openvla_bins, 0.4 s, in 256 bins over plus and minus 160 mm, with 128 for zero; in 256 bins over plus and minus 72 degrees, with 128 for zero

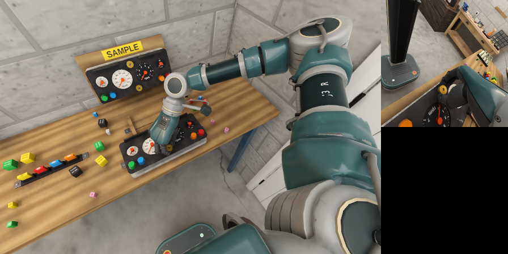R -74 69 585, 1 56 83, -55 69 -46, 17, tips 15 32 124, 24 64 125, 6 64 125, -10 41 57, -21 41 52. Base. Camera 586, 0 -57 -82

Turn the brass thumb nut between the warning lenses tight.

128 128 127 128 159 173 7 128 128 128 128 128 128 128 128 128 128 129 127 128 128 128 128 128 128
